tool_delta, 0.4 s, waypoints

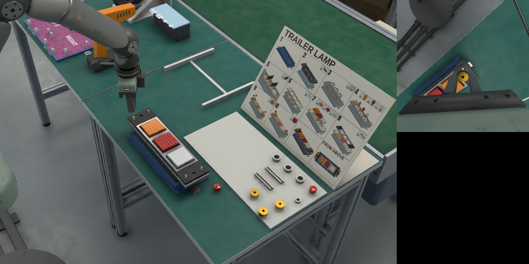R -189 968 1092, 0 100 0, -1 0 100, 25. Base. Camera 1089, 1 70 71, 100 -1 0

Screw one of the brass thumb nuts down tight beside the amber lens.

R500500531500500500494
